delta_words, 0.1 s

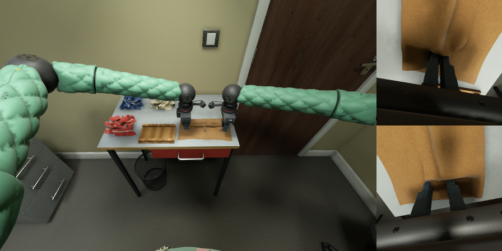R 192 602 562, 0 100 0, 0 0 100, 26. L -12 602 568, 0 100 0, 0 0 -100, 6. Base. Head 0 46. Camera 1417, 0 72 69, 100 0 0

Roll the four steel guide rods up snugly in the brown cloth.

R right 0 L right 0 tipaway 0 open 1 B500500500
